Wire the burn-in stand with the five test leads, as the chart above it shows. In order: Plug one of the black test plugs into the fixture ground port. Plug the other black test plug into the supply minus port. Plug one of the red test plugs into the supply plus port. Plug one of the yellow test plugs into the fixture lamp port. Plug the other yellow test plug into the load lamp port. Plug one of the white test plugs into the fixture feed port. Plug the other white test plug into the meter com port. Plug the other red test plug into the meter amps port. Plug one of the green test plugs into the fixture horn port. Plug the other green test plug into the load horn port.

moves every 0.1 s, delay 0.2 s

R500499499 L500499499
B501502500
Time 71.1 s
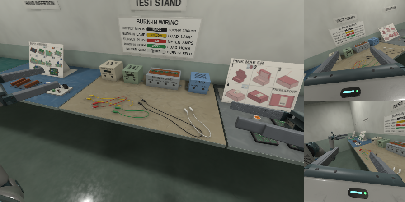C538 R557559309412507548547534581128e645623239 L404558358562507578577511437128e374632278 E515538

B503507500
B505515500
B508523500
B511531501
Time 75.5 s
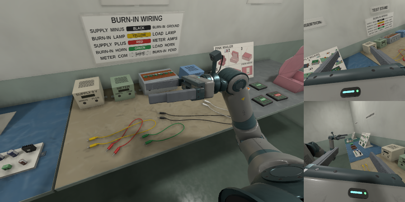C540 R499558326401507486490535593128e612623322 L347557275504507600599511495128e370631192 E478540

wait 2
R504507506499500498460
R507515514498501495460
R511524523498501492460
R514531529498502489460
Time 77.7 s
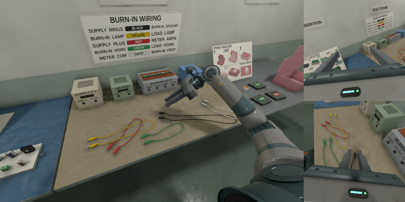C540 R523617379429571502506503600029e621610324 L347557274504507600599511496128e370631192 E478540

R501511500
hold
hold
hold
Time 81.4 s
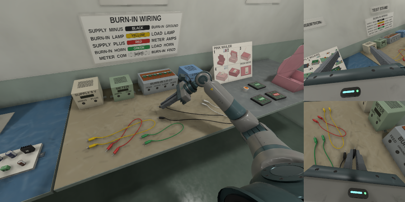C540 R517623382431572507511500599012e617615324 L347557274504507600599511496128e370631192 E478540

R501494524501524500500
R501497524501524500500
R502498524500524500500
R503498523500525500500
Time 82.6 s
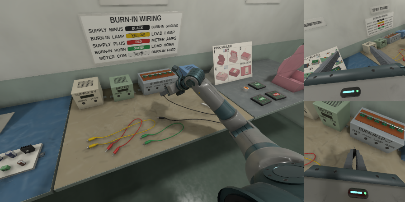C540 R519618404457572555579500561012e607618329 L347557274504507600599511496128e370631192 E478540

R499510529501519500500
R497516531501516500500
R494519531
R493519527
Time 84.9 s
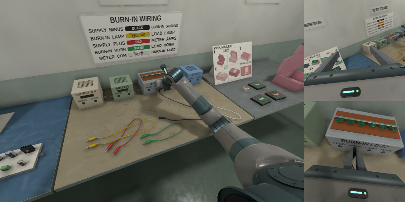C540 R514627430476573564594500535012e586620339 L347557274504507600599511496128e370631192 E478540

R500499503
R501499500
R502499499
R502498497
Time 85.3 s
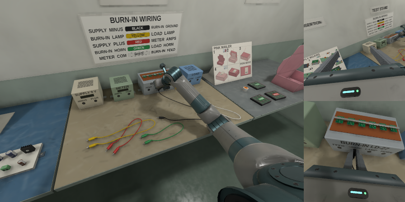C540 R514627431476573564594500535012e585619340 L346557274504507600599511496128e370631192 E478540

hold
hold
hold
R501498497500499500517
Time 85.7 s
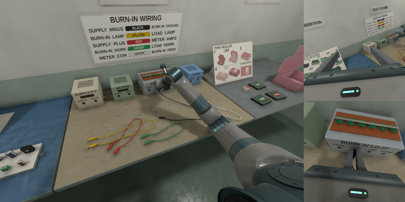C540 R514627431476572565594500535012e586620338 L347557274504507600599511496128e370631192 E478540

hold
hold
hold
R501499499
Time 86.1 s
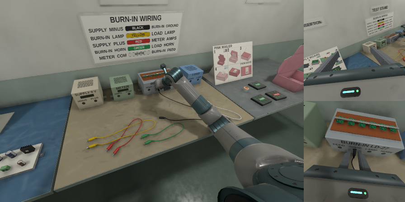C540 R514626430476572565594500535029e586620338 L347557274504507600599511496128e370631192 E478540

R503491496
R505481490
R507469483
R508463476500497500500
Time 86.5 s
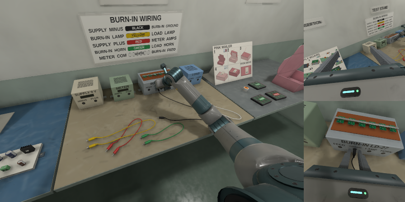C540 R514625429476572565594500535029e587620338 L347557274504507600599511496128e370631192 E478540

R508464467500491500500e517491500
R508470460500485500500
R508482457500479500500
R506492458500476500500
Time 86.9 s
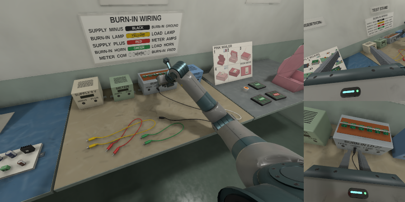C540 R517614422473572564592500540029e590616340 L347557274504507600599511496128e370631192 E478540

R505499459500474500500
R504502459500474501500
R504503459500474501500
R505503458500474501500
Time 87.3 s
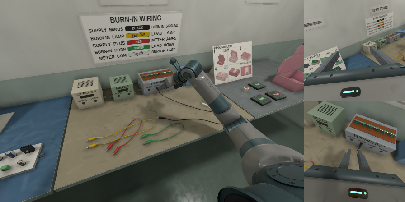C540 R518611408457572555579499562029e601615335 L347557274504507600599511496128e370631192 E478540

R505503458500474501500
R505503458499474500500e526497482
R505503458499474500500e522497484
R506503459499474500500
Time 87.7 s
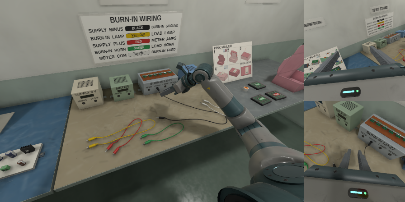C540 R520613395443571541558499582029e613614328 L347557274504507600599511496128e370631192 E478540

R506504459500474501500
R506505459500475501500
R506507462500476501500
R506509466499479500500
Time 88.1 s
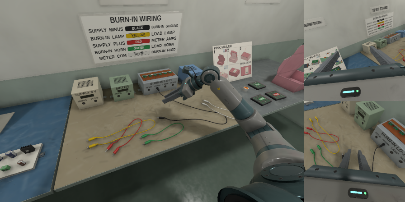C540 R521614382434571523532499595029e620613323 L347557274504507600599511496128e370631192 E478540

R505515473499483500500
R504520480499488500500
R502522488
R501519494500497500500
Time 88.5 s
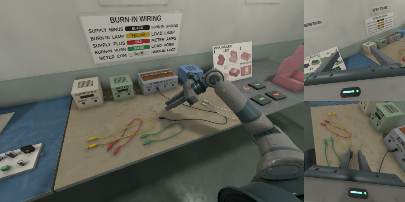C540 R523618372430571507510500600029e625612319 L347557274504507600599511496128e370631192 E478540

R501512497
hold
hold
hold
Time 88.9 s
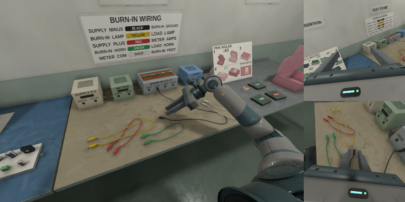C540 R523624369430571504506500600029e625615316 L347557274504507600599511496128e370631192 E478540

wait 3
R494507500
R487516501
R482525502500499500500
R482528503e482520499
R487527502
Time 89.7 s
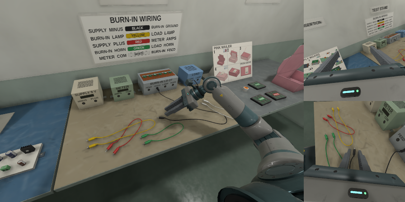C540 R522626370430571504506500600029e624616316 L346557274504507600599511496128e370631192 E478540

R493522500
R497514499
R500507499
hold
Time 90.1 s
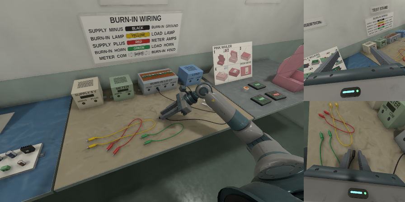C540 R517635370430571503505500600029e620622315 L347557274504507600599511496128e370631192 E478540

hold
hold
R501499500500500500471
hold
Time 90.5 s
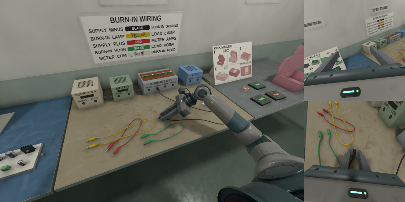C540 R517637370430571503505500600029e620623314 L347557274504507600599511496128e370631192 E478540

hold
hold
R500499499
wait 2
R501490499
R500479499
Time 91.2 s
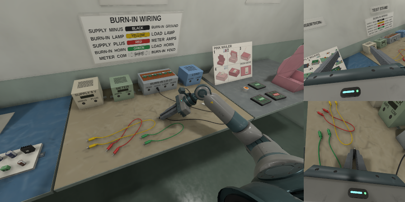C540 R516637370430571503505500600011e620623314 L347557274504507600599511496128e370631192 E478540

R497466499501501500500
R491460499500503500500
R477460499500507500500
R462465500500511501500
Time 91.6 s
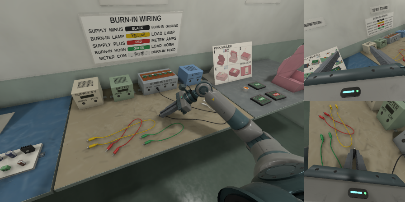C540 R516630370430571504506500600011e620621316 L347557274504507600599511496128e370631192 E478540

R447476500500515501500e454510529
R438486500500518501500e442517528
R433493499500520501500e433520526
R432496499501520500500e427519523
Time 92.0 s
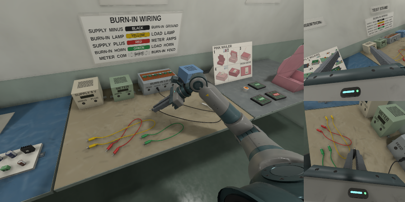C540 R504620371431571512518500598011e612619325 L347557274504507600599511496128e370631192 E478540

R432497499501521501500
R432497499501521501500
R432498499501521501500
R502500501500500500500 B500500500
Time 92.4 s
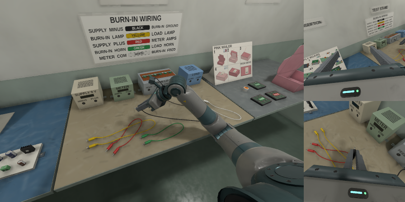C540 R481619371436571528540500592011e590625333 L347557274503507600599511496128e370631192 E478540

hold
hold
hold
hold
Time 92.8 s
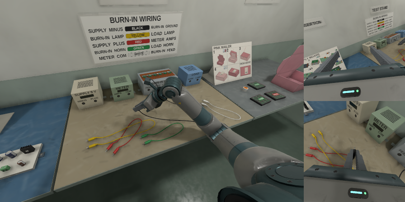C540 R480620371437572529542500591011e585626334 L347557274504507600599511496128e370631192 E478540

hold
Re509491504
Re520478510
Re530466515
R502499499e533460517
Re531458516
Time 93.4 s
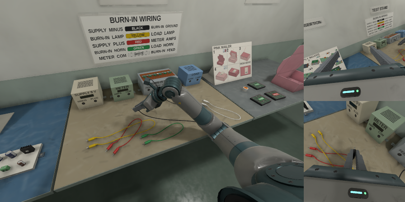C540 R480620371437572529542500591011e587624335 L347557274504507600599511496128e370631192 E478540

Re528457515
Re525456514
Re523456513
Re520457512
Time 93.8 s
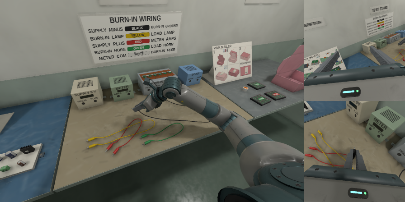C540 R480620371437572530542499591011e597611340 L347557274504507600599511496128e370631192 E478540

Re517457511
Re515459510
Re511458510
Re509460509
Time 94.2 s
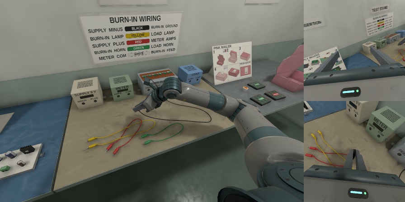C540 R480620371437572530542500591011e603597344 L347557274504507600599511496128e370631192 E478540

Re507461508
Re506461507
Re503460507
Re503462506
